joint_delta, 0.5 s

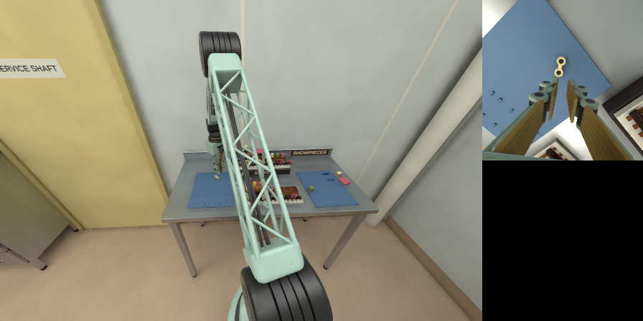R joints 38 48 96 -1 38 -27, 680 -505 988, -2 0 -100, -16 -99 0, 18. Torso joints 244. Base. Camera 32 138 1691, 48 -67 -57, -81 -58 0

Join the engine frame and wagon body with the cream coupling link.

R487525478509488549500 B500500500
